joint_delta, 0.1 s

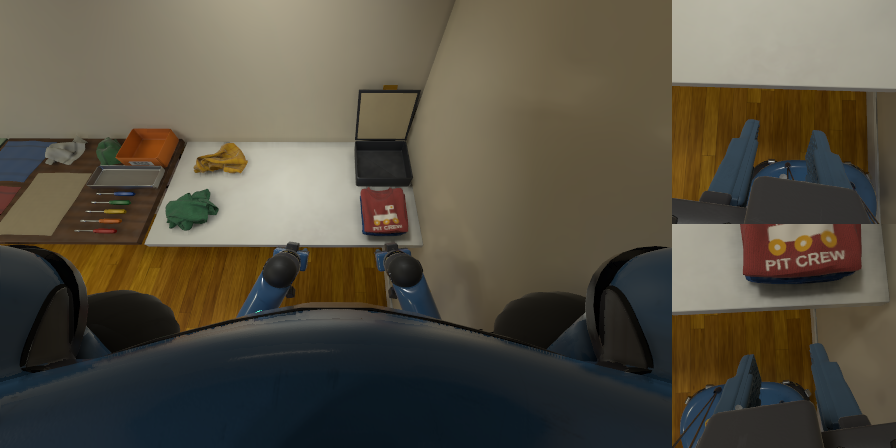R joints -21 -30 138 -13 -80 12, 345 -166 179, 51 -4 -86, 11 -99 11, 44. L joints -30 -28 137 -16 -81 19, 348 130 180, 52 0 -85, -13 -99 -9, 42. Torso joints 755. Base. Head 0 63. Camera 93 0 881, 46 0 -89, 0 -100 0

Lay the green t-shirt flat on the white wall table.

R508497507520496544500 L538490513525498517503 B500500500
